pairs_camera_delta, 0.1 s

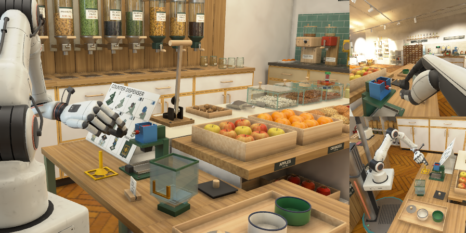R -192 47 1281, 77 56 30, 54 -33 -77, 21, tips 21 36 177, 22 92 178, 9 64 89, -14 60 79, -31 60 72. Base. Camera 515, 1 -97 -23

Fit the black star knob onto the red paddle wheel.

position x=-5 y=+2 z=+16 rotation rx=+1.5 ry=+1.8 rz=-1.0 grip=-15 thumb thumb_x=+2 thumb_y=+20 thumb_z=-4 index index_x=+3 index_y=-18 index_z=-5 middle middle_x=+0 middle_y=+0 middle_z=+0 ring ring_x=+0 ring_y=+0 ring_z=+0 little little_x=+1 little_y=+0 little_z=+0 | base forward=+0 left=+0 turn_left=+0.0
